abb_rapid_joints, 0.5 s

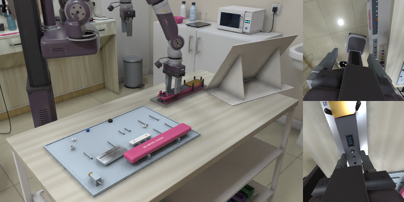R joints 16 35 54 66 -3 27 -36, 434 -300 46, -4 -2 -100, 39 -92 0, 45. L joints -16 15 8 131 0 25 16, 333 108 236, 0 0 -100, 0 -100 0, 94. Torso joints 821. Base. Camera -70 -1414 572, 30 85 -43, 94 -34 0
T_ROB_R: MoveAbsJ [15.7,35.5,53.5,66.2,-3.3,26.7,-35.5], vmax, fine, tool0;
T_ROB_R: g_MoveTo 45.4;
T_ROB_L: MoveAbsJ [-16.5,15.0,8.3,131.3,0.0,25.4,16.5], vmax, fine, tool0;
T_ROB_L: g_MoveTo 94.0;
Set_torso [820.8];
Set_base [0.0,0.0,0.0];

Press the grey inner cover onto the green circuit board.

T_ROB_R: MoveAbsJ [15.8,36.4,53.7,65.7,-2.9,25.9,-36.0], vmax, fine, tool0;
T_ROB_R: g_MoveTo 35.2;
T_ROB_L: MoveAbsJ [-16.5,15.1,8.4,131.3,0.0,25.3,16.4], vmax, fine, tool0;
